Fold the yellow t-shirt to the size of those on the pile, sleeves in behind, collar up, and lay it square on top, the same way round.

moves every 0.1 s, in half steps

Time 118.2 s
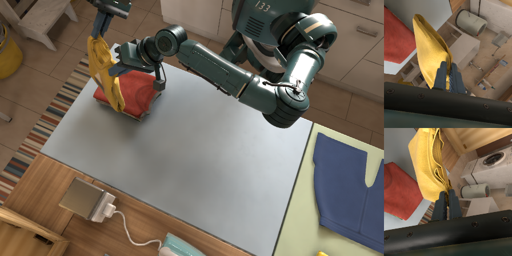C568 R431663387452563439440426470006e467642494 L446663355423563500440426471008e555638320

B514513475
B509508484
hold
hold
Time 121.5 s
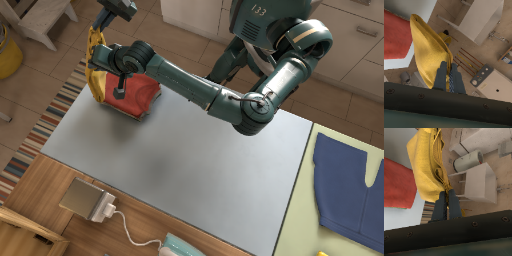C568 R429669400430561463436424497006e469640495 L430669364427561531435424497008e538649319

R507516516500522500500 L480516518500522502500
R507516514500518500500 L480516516500518502500
R505516515500518500500 L480516516500516502500
R505516515500516502500 L482516519500516502500
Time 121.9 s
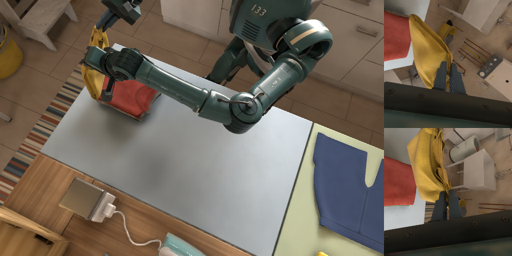C568 R430672404424560474436423507006e468640493 L425672369432560542437423507008e532655323

R506518511500516502500 L482516519500516502500
R506518511500516502500 L482518517500516502500
R506516511502518502500 L482516517500516502500
R504516513502518502500 L482516517500516500500
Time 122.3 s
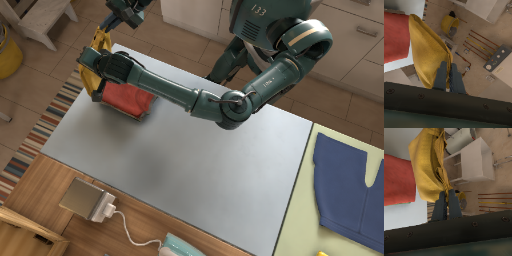C568 R431676406421559482439422513006e468640490 L422676372436559549438422514008e528659326

R504514511500516502500 L484514517500516500500
R504514509500516500500e501494484 L487516516500516502500
R504514509500516500500 L487512514500516502500
R505512507500518502500 L490512510500518502500
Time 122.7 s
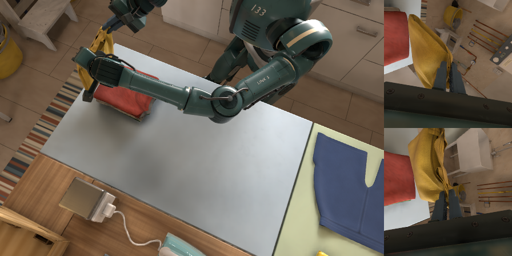C568 R432679408419559492441422520006e468639487 L419679375442559556441422521008e523662332

R503510507500518502500 L490508510500518502500
R501508504500516500500 L493508507500514502500
R502504502500510500500 L497506505500508500500
L500502502500504500500
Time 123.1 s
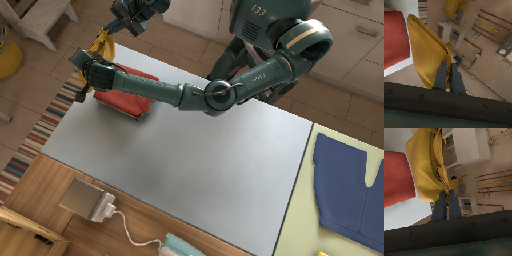C568 R433680409419558500444421526006e468639482 L417680377447558562444421526007e520664337

hold
hold
hold
hold
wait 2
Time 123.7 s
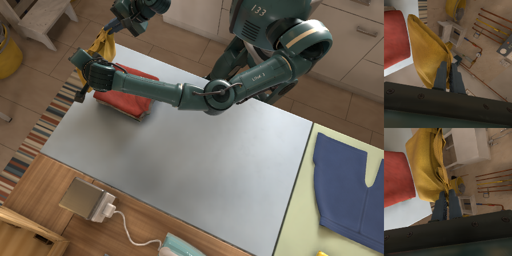C568 R433680409418558501444421526006e468639482 L417680377447558562444421526007e520664338

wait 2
R502506498 L504506499
R505514497498500498500 L507514497500500498500
R509520496 L509520494498500498500
R509522494 L509522494498502498500
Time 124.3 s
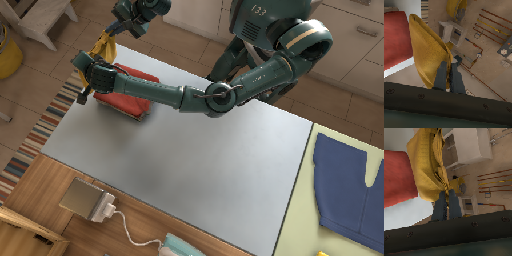C568 R434683409419559500443422527006e467640482 L419683376448559562443422526007e521665336

R511526494498500498500 L511526494498502498500
R514526493 L514528493
R514528493498500498500 L514528491498500498500
R514528491 L516526491
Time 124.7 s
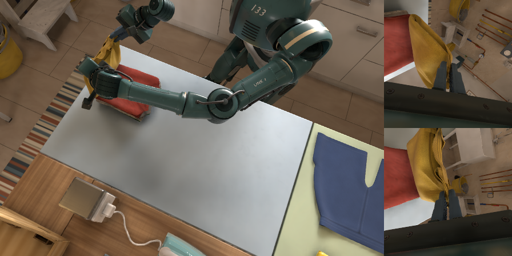C568 R436688407420560500442423527006e466643480 L421688375449560562442423527007e523668333

R516526493 L516526491
R518526491 L518526491
R520526492 L518526489
R520526490 L520528490
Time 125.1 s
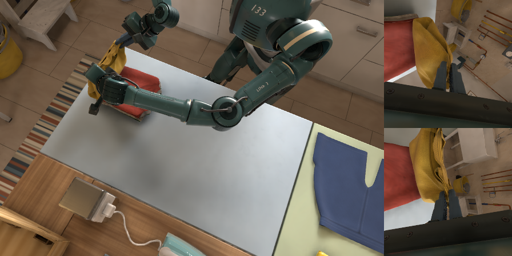C568 R440694405420560499442423527006e466645476 L425694373449560561442423527007e526671328

R522528490 L522528490
R524530491 L525526489
R525528489 L525528489e523508476
R525528489 L525528489
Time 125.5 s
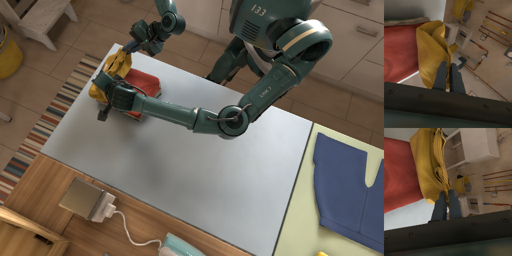C568 R445700403420560499442423527006e465648472 L430700370449560561442423527007e531674323

R525528489 L525528489
R525528489 L527528489
R524528491 L524528491
R522526490 L522526490
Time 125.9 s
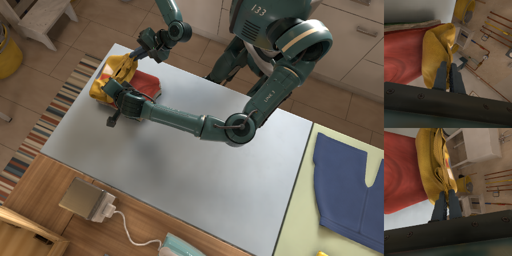C568 R450706401420560500442423527006e465651466 L435706368449560561442423527007e536677319

R522526490 L520528490
R522528490 L520528490
R520530490 L522530490
R520530490e505510475 L522530490
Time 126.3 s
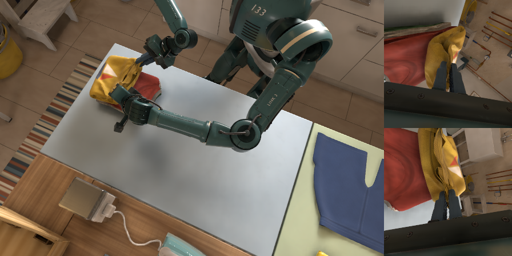C568 R455712398420560499442423527006e466655462 L440712366449560562442423527007e540680316

R522530490e507500473 L522530490
R522530490e510490471 L520530490
R520530492500500498500e509500473 L520530490
R518528491e507510477 L520528492
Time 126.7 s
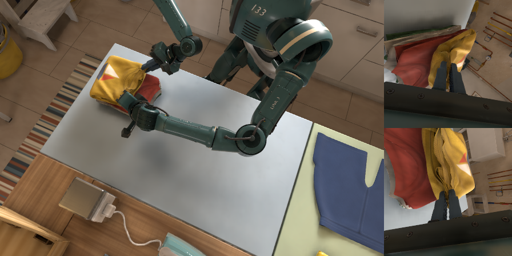C568 R459718396420560499442423527006e468655455 L444718364449560562442423527007e545683313

R518526493 L518526493
R516520493 L516522493
R513518495 L513518495
R511514496 L509512496
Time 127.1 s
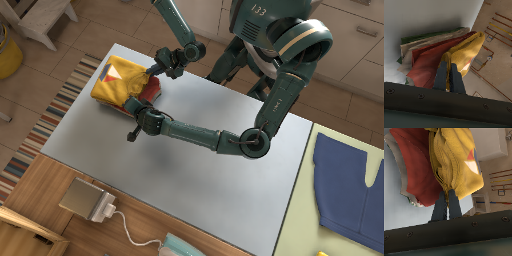C568 R462723395420561500442423527006e469658452 L447723362449560561442423527007e548685312

L505508497
R500502500
hold
hold
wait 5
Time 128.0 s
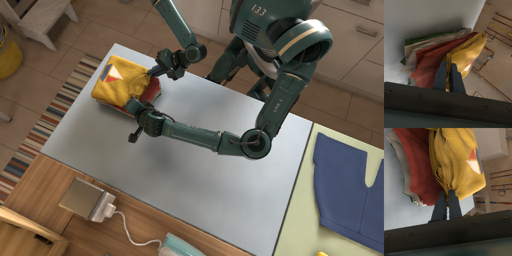C568 R463724395420560500442423527006e469659451 L448724362449560562442423527007e549686312

R502504498503502507500 L502502498503500507500
R505506495505502513500e517494465 L503506496505500513500
R507510493507500518500 L506510493507500516500
R506508493507500518500e525494456 L506508493509500518500
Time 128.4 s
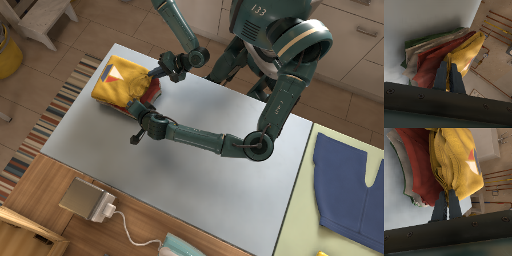C568 R464725394416554502448418524006e472658445 L449725361445554563448418524007e552689311

R507510493507500516500 L505510495509500518500
R507508493509500516500 L506510493509500518500
R507510493509500516500 L506510493507500518500
R506510493507500516500 L504510493505500515500
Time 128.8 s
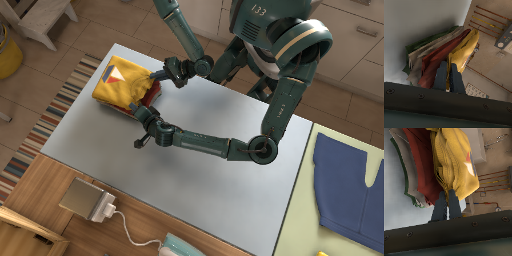C568 R465726393410542505459411519006e476660437 L450726360438542567460411519007e557697311

L501506494504500509500
R500504498502500502500
R500502500500500500500
hold
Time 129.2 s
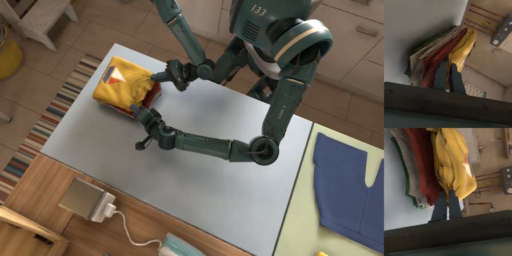C568 R465727392408538506463409517006e478661435 L450727360437538568463409517007e558699312

hold
hold
L500502500
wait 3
R498498502500500500503 L498498500500500500505
R498494502500500500510 L498496502500500500508
R496492501 L496494501
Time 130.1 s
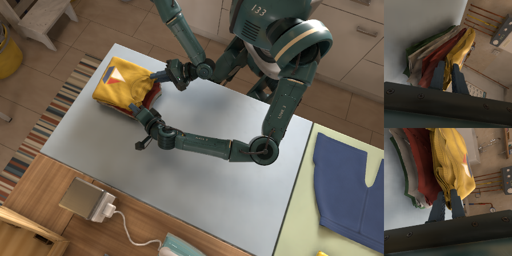C568 R465726392408538506463409517016e478660435 L450726360437538567463409517015e558699312

R496492501500500500508 L496492501500500500509
R496492501 L495492503
R498496502 L498496502
R498496500
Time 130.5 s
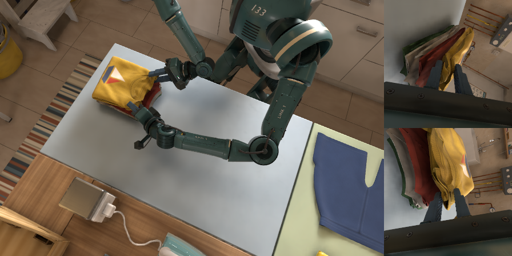C568 R465725392408538505463409517024e477659436 L449725360437538567463409517024e557698312

R500498500 L500498500
R504500501 L503500496
R510500502500500500503 L506500491500500500503
R518500504 L509500484
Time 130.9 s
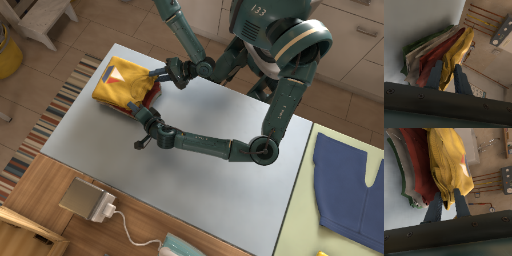C568 R465725393408538506463409517025e478659436 L450724359437538567463409517026e558698311

R524498505 L511500478
R530500504 L513500474
R532500504e516496481 L516500473
R532498504 L516500471
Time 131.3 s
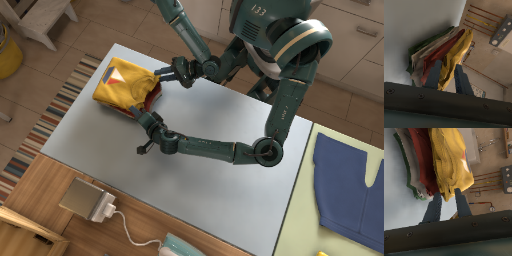C568 R471724394408539506463409517027e479659433 L452724355437538567463409517027e561698310

R530496504500500500507 L518498471498500500507
R530488504497500493500e510482492 L520488471497500493500
R533474500496500489509e511456496 L522478474495500487506
R537458499495500487500e517436497 L524458474493500486500
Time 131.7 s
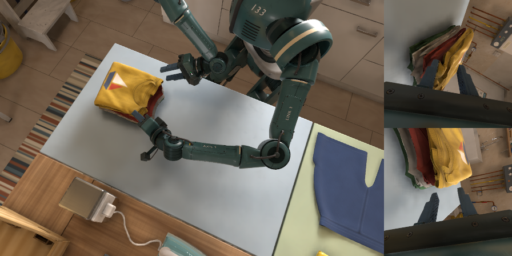C568 R478721394409542505459411519039e482655431 L456722348438542567459411519039e565694307

R537450499493500486506e522428500 L526450475493500486506
R531452500493500486500e521428506 L523450476493500486500
R525462499495500487500e516442511 L518462483493500486500
R513478498498502491500e509466508 L508476491496500491500
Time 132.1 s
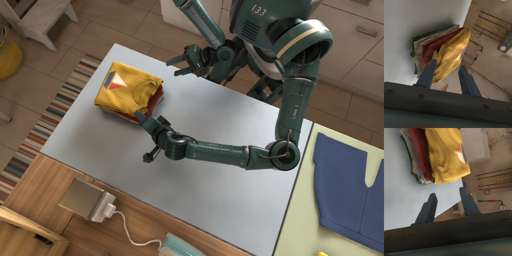C568 R485712394414551502451416523045e486641432 L461712344443552564451416523045e567686304

R504492501
R500500500
hold
L500500500
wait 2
